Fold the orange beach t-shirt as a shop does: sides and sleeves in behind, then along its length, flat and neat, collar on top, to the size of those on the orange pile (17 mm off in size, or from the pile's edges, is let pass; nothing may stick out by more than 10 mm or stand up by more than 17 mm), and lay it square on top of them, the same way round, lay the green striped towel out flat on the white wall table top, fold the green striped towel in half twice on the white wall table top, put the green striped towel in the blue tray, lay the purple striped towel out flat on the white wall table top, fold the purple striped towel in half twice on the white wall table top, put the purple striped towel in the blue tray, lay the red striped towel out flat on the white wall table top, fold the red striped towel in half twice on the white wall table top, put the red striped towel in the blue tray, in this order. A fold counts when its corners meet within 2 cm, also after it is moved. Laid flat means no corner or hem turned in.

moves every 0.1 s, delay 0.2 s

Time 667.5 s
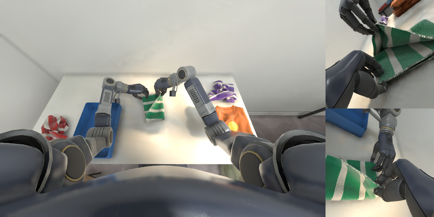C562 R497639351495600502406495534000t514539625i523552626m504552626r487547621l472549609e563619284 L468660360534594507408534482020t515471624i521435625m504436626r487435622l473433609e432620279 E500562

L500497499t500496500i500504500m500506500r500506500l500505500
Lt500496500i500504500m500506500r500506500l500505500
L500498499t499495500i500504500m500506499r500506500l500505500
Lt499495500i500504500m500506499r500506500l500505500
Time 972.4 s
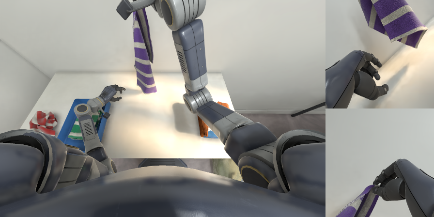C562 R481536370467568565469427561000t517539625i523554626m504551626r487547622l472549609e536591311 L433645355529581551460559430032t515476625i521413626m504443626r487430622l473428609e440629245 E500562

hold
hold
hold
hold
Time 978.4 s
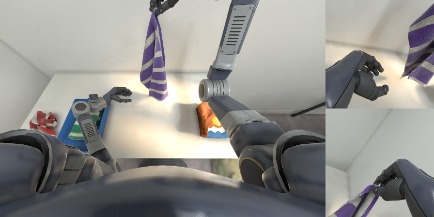C562 R496536358442579523427438528000t517539625i521555627m504550625r487547622l472549609e550584317 L453630342585551511508508401031t515476625i521430625m504430626r487429622l473428609e445629245 E500562

hold
hold
hold
hold
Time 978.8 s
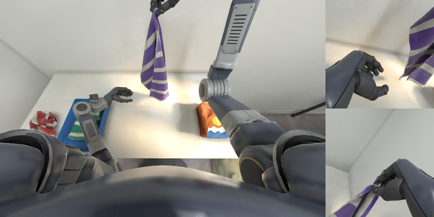C562 R496536358442579521426438527000t517539625i521555627m504550625r487547622l472549609e550584317 L454630341586549510508507401031t515476625i521430625m504430626r487429622l473428609e446629244 E500562

hold
R500500498 L500500498
hold
hold
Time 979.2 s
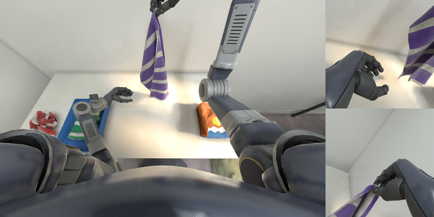C562 R496536358442579521426438527000t517539625i521555627m504550625r487547622l472549609e550584317 L454630341586549510508507401031t515476625i521430625m504430626r487429622l473428609e446629244 E500562

R501499498 L501499499
hold
hold
hold
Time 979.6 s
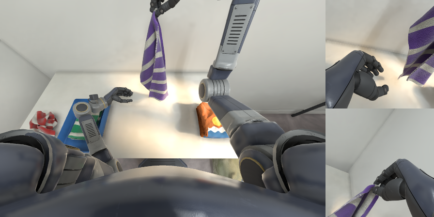C562 R496536357442579521426438527000t517539625i521555627m504550625r487547622l472549609e550584317 L454630341586549510508507401031t515476625i521430625m504430626r487429622l473428609e447629244 E500562

hold
hold
hold
hold
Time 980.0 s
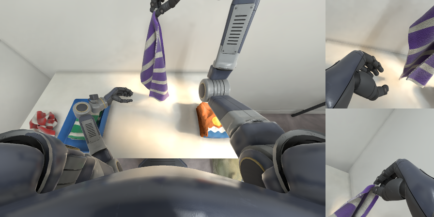C562 R496536357442579521426438527000t517539625i521555627m504550625r487547622l472549609e550584317 L454630341586549510508507401031t515476625i521430625m504430626r487429622l473428609e447629244 E500562

hold
hold
hold
hold
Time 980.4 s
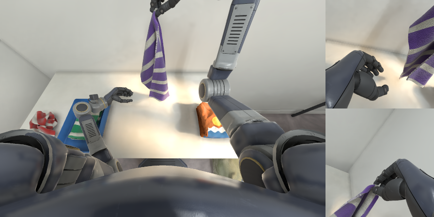C562 R496536357442579521426438527000t517539625i521555627m504550625r487547622l472549609e550584317 L454630341586549510508507401031t515476625i521430625m504430626r487429622l473428609e447629244 E500562

hold
hold
hold
hold
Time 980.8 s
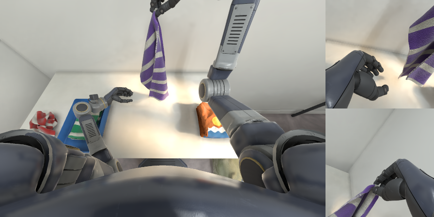C562 R496536357442579521426438527000t517539625i521555627m504550625r487547622l472549609e550584317 L454630341586549510508507401031t515476625i521430625m504430626r487429622l473428609e447629244 E500562

hold
hold
hold
hold
